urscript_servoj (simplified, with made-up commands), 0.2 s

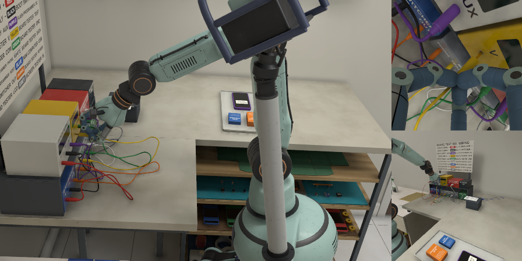R joints -21 -8 115 -15 24 75, 481 158 1002, 59 17 -79, 61 -73 30, 1, tips 0 -7 133, 6 5 130, -7 8 134. Torso joints 114. Base. Camera -117 1117 1683, 24 -83 -51, -95 -31 6
servoj([-0.3612, -0.1390, 2.0039, -0.2625, 0.4219, 1.3099])
rq_move(254)
set_thumb([0.000, -0.007, 0.133])
set_index([0.006, 0.005, 0.130])
set_middle([-0.007, 0.008, 0.134])
set_torso([0.114])
set_base([0.000, 0.000, 0.0000])

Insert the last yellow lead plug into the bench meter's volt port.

servoj([-0.3643, -0.1321, 1.9936, -0.2670, 0.4256, 1.3165])
rq_move(255)
set_thumb([0.000, 0.003, 0.126])
set_index([-0.001, 0.000, 0.124])
set_middle([0.004, -0.002, 0.123])
